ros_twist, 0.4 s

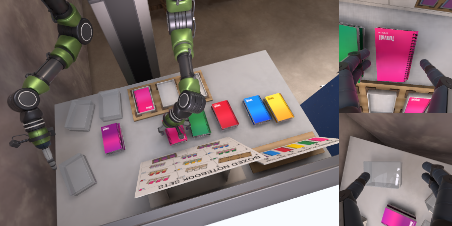R 468 -421 160, 31 -29 -91, -91 -37 -19, 102, tips 0 -60 146, 12 59 147, -12 59 146. L 475 80 55, 0 0 -100, 2 -100 0, 97, tips 0 58 145, 12 -57 147, -12 -57 147. Base. Camera 755 26 881, -40 6 -91, 27 96 -6

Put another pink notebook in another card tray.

right_twist: {linear: {x: 0.000, y: 0.000, z: 0.000}, angular: {x: 0.00, y: 0.00, z: 0.00}}
right_gripper: {position: 0.102}
right_thumb: {thumb_x: 0.000, thumb_y: 0.000, thumb_z: 0.000}
right_index: {index_x: 0.000, index_y: 0.000, index_z: 0.000}
right_middle: {middle_x: 0.000, middle_y: 0.000, middle_z: 0.000}
left_twist: {linear: {x: -0.001, y: 0.002, z: -0.028}, angular: {x: 0.00, y: 0.01, z: 0.02}}
left_gripper: {position: 0.098}
left_thumb: {thumb_x: 0.000, thumb_y: 0.000, thumb_z: 0.000}
left_index: {index_x: 0.000, index_y: 0.000, index_z: 0.000}
left_middle: {middle_x: 0.000, middle_y: 0.000, middle_z: 0.000}
cmd_vel: {linear: {x: 0.000, y: 0.000}, angular: {z: 0.000}}
